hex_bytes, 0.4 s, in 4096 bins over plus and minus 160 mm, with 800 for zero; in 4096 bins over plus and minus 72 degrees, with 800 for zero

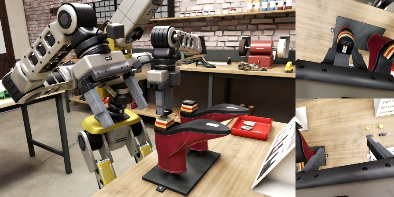R -49 153 467, 44 86 -25, -50 0 -87, 110. L 43 229 708, 0 100 0, 57 0 82, 38. Base. Camera 462, -1 26 96, 100 4 0

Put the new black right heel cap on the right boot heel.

80080080080080080000080680887A800800800C5B800800800
